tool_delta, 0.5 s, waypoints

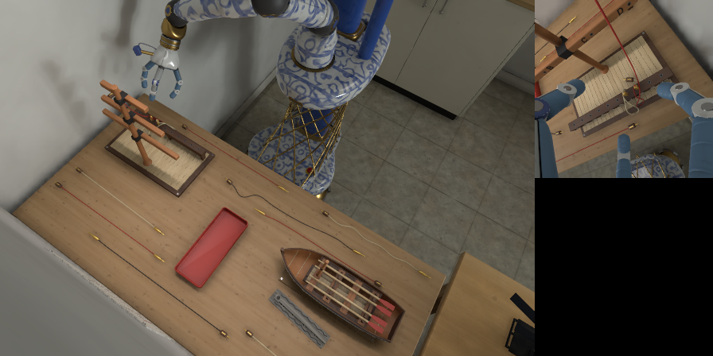R -305 968 821, -33 79 -52, 1 56 83, 94, tips 0 -59 147, 45 26 147, -46 26 147. Base. Camera 1152, 5 88 47, 100 -6 0

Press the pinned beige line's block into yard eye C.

R498499509492494450459t500517497i479488485m521488486
